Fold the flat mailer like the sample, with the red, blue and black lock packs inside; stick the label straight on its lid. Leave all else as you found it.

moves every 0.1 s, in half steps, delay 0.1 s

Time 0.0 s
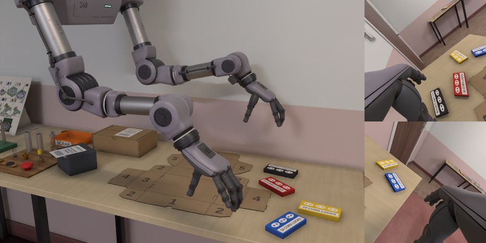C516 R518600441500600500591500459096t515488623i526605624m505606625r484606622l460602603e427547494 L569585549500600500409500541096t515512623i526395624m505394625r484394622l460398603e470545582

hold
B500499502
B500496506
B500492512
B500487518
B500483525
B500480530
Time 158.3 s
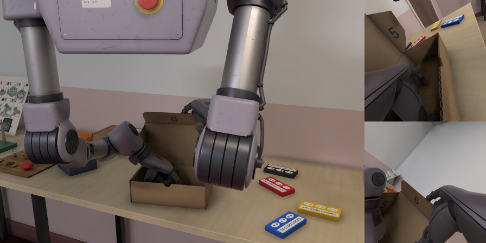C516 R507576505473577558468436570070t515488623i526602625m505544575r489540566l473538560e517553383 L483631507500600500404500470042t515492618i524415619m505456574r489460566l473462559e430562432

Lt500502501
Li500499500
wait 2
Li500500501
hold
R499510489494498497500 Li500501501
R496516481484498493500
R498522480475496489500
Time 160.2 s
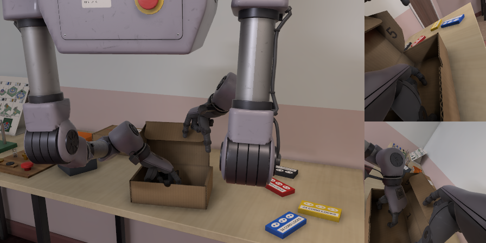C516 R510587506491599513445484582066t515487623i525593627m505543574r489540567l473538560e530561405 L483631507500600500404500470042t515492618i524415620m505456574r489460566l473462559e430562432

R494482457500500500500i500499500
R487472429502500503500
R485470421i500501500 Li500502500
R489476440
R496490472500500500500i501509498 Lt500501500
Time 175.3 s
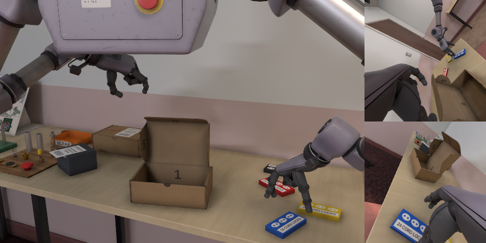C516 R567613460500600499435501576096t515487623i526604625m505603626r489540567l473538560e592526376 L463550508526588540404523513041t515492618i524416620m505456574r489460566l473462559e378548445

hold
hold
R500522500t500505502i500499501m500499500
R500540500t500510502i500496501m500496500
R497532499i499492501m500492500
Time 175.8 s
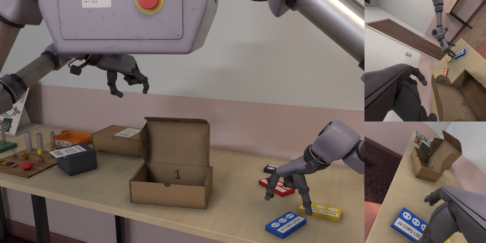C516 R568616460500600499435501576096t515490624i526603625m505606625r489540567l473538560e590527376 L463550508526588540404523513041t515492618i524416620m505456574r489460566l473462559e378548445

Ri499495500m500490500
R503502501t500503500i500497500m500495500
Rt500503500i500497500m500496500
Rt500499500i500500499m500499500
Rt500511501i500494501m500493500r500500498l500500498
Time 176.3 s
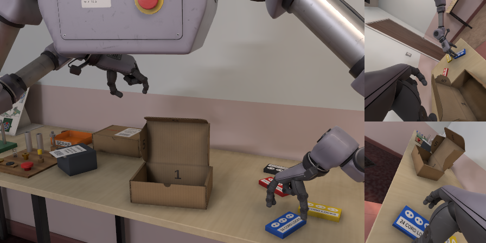C516 R567619460500600499435501576081t515499625i525595626m505595625r489540567l473538560e586531376 L463550508526588541404523513041t515492618i524416620m505456574r489460566l473462559e378548445

Rt500501500i500499500m500499500r500500499l500500499
Rt500501500i500498500m500499500
R500504500t501511500i499492500m500493499r500500499l500500499
R502526499t500498499i500500499m500500499r500500501l500500501
R501550497t500505500i500497500m500497500r500500499l500500499
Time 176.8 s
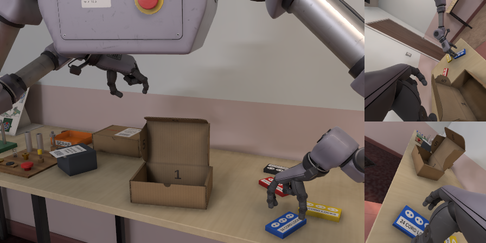C516 R568621460501600499435501576066t515508625i524588626m505589625r489540565l473538559e585533376 L463550508526588540404523513041t515492618i524416620m505456574r489460566l473462559e378548445

R498554497t500493499i500504500m500504501r500500501l500500501
R499544498
R503524501m500503500
R500508500
hold
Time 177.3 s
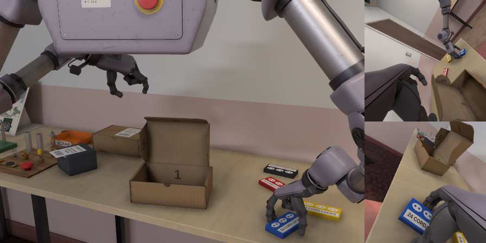C516 R568630460500600499435501576076t515501624i525592626m505592625r489540566l473538559e578539378 L463550508526588541404523513041t515492618i524416620m505456574r489460566l473462559e378548445

hold
Rt500504500i500498500m500496500
Rt500505500i500497500m500495500
Rt500505500i500496500
Rt500505500i500496500m500495501
Rt500505500i500496500m500495501
Rt500505500i500496500m500495500
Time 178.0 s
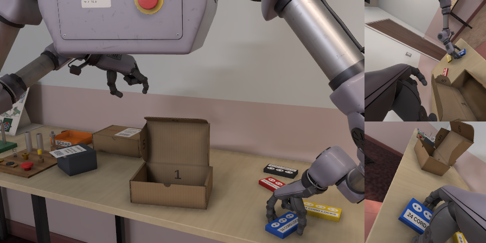C516 R567630460500600499435501576065t515508624i524587626m505588625r489540566l473538559e578539378 L463550508526588540404523513041t515492618i524416620m505456574r489460566l473462559e378548445

Rt500504500i500496500m500495500
Rt500504500i500496500m500495500
Rt499504500i500496500m500495500
Rt499504500i500496500m500495500
Rt500499500i500496500m500495500
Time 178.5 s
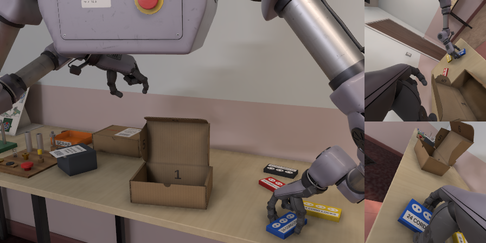C516 R567630460500600499435501576054t515514624i524582626m505582625r489540566l473538559e578539378 L463550508526588541404523513041t515492618i524416620m505456574r489460566l473462559e378548445

Rt500502500i500499500m500499500
Rt501509499i500497499m500497499r500500498l500500499
Rt501516498i500494499m500495499r500500497l500500497
Rt501516498i499493499m500493499r500500497
Rt501516498i499491500m500491499r500500497l500500498
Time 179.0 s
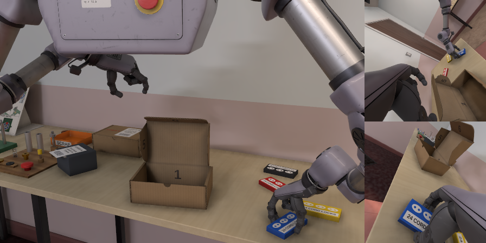C516 R567630460500600499435501576051t515516624i524581625m505581625r489540564l473538557e578539378 L463550508526588541404523513041t515492618i524416620m505456574r489460566l473462559e378548445

Rr500500497l500500498
Ri499491499r500500497l500500498
Rr500500497l500500498
R502490499
R503468501r500501497l500501498
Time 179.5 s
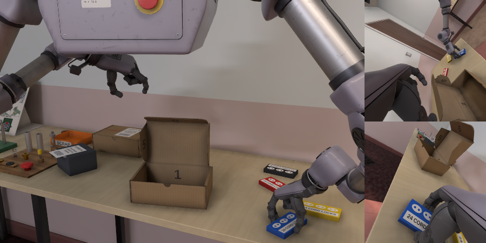C516 R567630460500600499435501576050t515516624i523580625m505581625r489540559l473538555e578539378 L463550508526588541404523513041t515492618i524416620m505456574r489460566l473462559e378548445

R500450500500498500500
R499442498
R497438490500494500500r500501499l500501498
R494434481500488500500
R491428473500482500500
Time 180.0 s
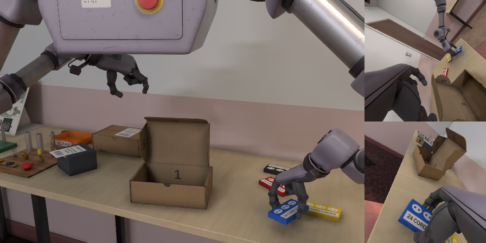C516 R567616458501600499432502574050t515516624i523580625m505580625r488542556l472539552e591525375 L463550508526588540404523513041t515492618i524416620m505456574r489460566l473462559e378548445

R491426468500480500500
R491442473501482502500
R495472487
hold
hold
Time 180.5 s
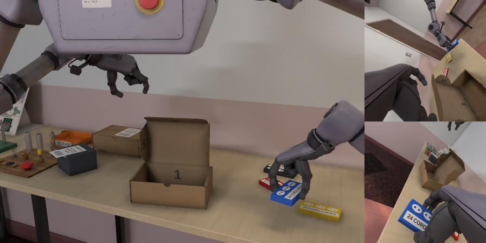C516 R565602452501600499423501564050t515516624i523580625m505580625r488542556l472540551e604509377 L463550507526588540404523513041t515492618i524416620m505456574r489460566l473462559e378548445

hold
hold
hold
R501500502
hold
hold
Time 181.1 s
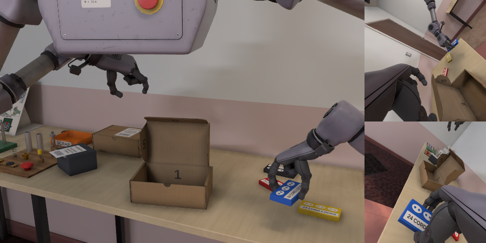C516 R565602452500600499423501564050t515516624i523580625m505580625r488542556l472540551e604509377 L463550508526588540404523513041t515492618i524416620m505456574r489460566l473462559e378548445

hold
B501502498
B505508492
B511517484
R496500505 B517526475
B523534467
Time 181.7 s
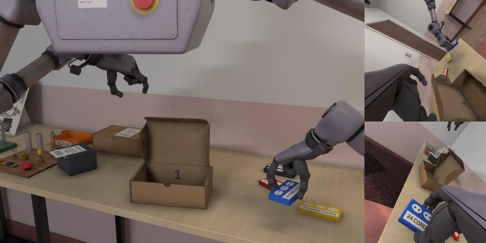C516 R563602453500600499426501567050t515516624i523580625m505580625r488542556l472540551e596509377 L462550512528588540404523516041t515492618i524416620m505456574r489460566l473462559e373548454

B528540460
B532546454
B536551448
B538554446
B539556444
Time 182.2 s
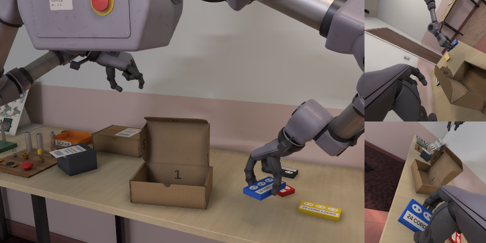C516 R549602460500600499436501577050t515516624i523580625m505580625r488542556l472540551e573509379 L458550532533588535407523530041t515492618i524416620m505456574r489460566l473462559e363548485

B540556443
B539555445
B537552448
B534549451
B530544456
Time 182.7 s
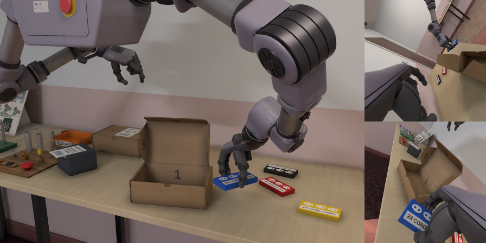C516 R532602472500600499453501588050t515516624i523580625m505580625r488542556l472540551e539509388 L458550561540588528415523548041t515492618i524416620m505456574r489460566l473462559e355548535

B526537463
B521531469
B515523477
B509514486
hold
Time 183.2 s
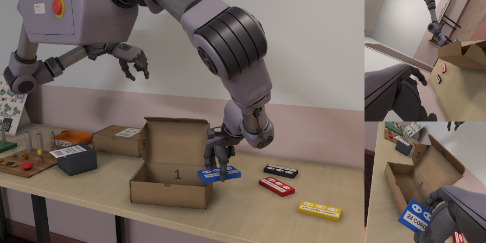C516 R523603482500600499465501594050t515516624i523580625m505580625r488542556l472540551e519509397 L461550580543588522422523559041t515492618i524416620m505456574r489460566l473462559e356548567

hold
hold
hold
hold
hold
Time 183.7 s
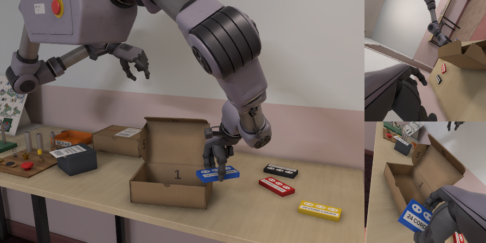C516 R522602482500600499466501594050t515516624i523580625m505580625r488542556l472540551e518509398 L461550581543588522423523559041t515492618i524416620m505456574r489460566l473462559e356548569

R496500498500498500500
R481504488500486500500
R464510481500476500500
R448512497501478502500
R437510522501486502500
